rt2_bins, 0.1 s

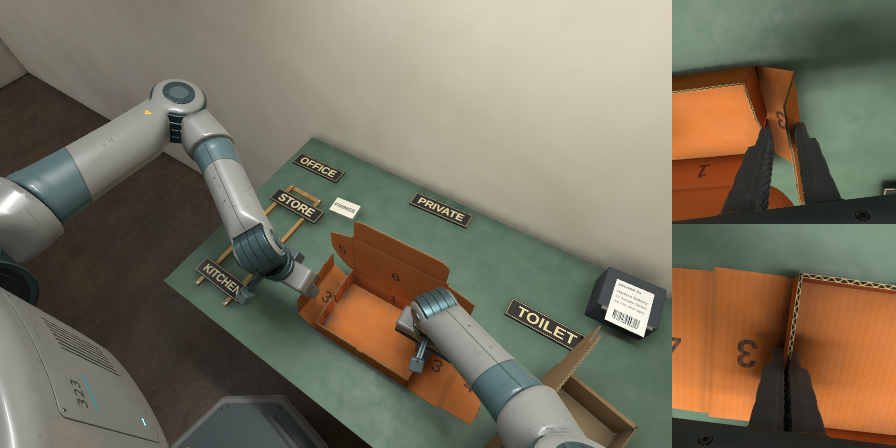R 563 -224 15, 0 0 -100, -18 98 0, 2. L 470 44 124, 25 -2 -97, -20 98 -7, 22. Base. Camera 287 -339 946, 35 46 -81, 71 -70 -9

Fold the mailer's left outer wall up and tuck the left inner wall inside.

0 128 128 128 128 128 128 255 125 144 130 116 125 128 220 128 128 128
